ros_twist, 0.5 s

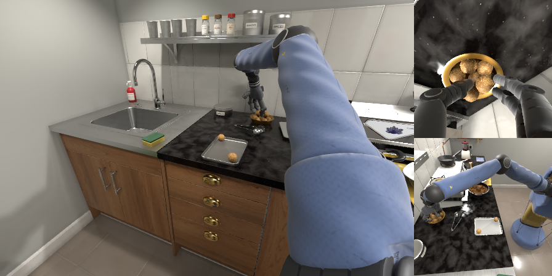R 703 -1052 66, -5 -36 -93, 91 -41 10, 40, tips 0 -32 177, 15 31 178, -15 31 179. Base. Head -43 26. Camera 122 -71 421, 66 -61 -44, -68 -73 0

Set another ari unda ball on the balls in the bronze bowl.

twist: {linear: {x: -0.012, y: 0.079, z: 0.075}, angular: {x: -0.01, y: -0.01, z: 0.38}}
gripper: {position: 0.046}
thumb: {thumb_x: 0.000, thumb_y: 0.000, thumb_z: 0.000}
index: {index_x: 0.000, index_y: 0.000, index_z: 0.000}
middle: {middle_x: 0.000, middle_y: -0.002, middle_z: -0.002}
cmd_vel: {linear: {x: 0.000, y: 0.000}, angular: {z: 0.000}}
head: {pan: 0.00, tilt: 0.00}
